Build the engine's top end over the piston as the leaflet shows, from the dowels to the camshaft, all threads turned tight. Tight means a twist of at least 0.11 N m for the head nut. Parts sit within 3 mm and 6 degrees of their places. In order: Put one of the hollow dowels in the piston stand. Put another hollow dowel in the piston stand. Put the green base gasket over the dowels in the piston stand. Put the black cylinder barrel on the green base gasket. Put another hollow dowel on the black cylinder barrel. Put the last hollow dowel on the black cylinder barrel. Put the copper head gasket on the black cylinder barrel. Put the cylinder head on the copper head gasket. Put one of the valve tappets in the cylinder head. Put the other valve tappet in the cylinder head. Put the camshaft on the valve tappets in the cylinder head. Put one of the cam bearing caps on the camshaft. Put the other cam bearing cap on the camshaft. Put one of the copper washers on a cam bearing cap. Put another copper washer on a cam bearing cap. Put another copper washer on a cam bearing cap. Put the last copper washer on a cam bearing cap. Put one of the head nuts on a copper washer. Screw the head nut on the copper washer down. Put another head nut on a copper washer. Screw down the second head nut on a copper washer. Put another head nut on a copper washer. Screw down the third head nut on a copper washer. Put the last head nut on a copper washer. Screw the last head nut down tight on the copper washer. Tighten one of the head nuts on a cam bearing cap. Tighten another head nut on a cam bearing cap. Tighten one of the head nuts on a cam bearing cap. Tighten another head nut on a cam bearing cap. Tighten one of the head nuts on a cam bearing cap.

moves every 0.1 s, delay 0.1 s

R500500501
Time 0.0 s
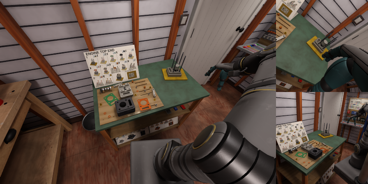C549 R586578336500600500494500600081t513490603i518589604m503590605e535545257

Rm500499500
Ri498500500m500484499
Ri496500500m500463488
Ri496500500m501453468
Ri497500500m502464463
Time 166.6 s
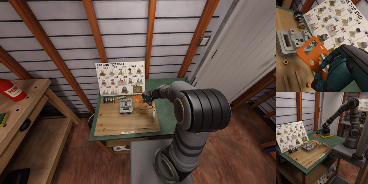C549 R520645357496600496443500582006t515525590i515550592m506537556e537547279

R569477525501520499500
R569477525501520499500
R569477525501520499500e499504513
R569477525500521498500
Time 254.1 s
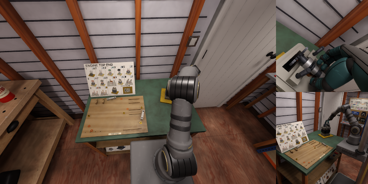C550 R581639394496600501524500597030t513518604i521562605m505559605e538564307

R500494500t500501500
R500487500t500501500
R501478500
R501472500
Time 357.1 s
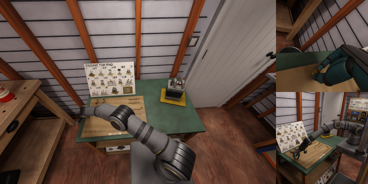C550 R402683345500600499435501576001t513530605i513551606m506537556e484599299

R501493500m500500498
R501487500
R501482500
R501482500m500501499
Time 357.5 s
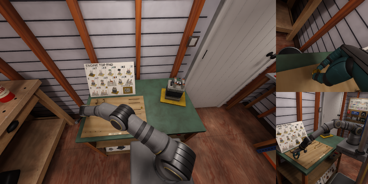C550 R402680345500600499435501576001t513530605i513551606m506537554e485597299

R500487500
hold
R501497501
hold
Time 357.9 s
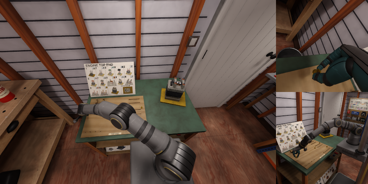C550 R401676345500600499435501576002t513530604i513551606m506538553e485595299

hold
B500499500
B500493500
B500482500
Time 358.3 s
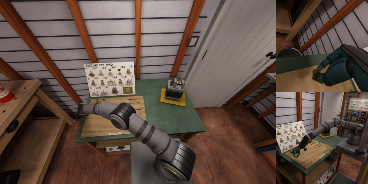C550 R402676345500600499435501576002t513530604i513551606m506538553e486594299

B501468500
B501455500
B501445499
B501439499
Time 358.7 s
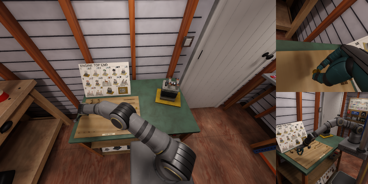C549 R406673344500600499434501575002t513530604i513551606m506538553e488591298

B501435499
B501434500
B501437500
B501444500
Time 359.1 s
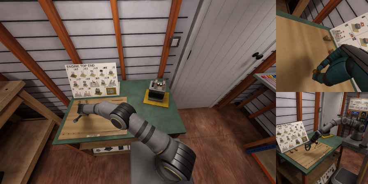C550 R402675345500600499435501576002t513530604i513551606m506538553e482593298

B501452499
B500463499
B500476500
hold
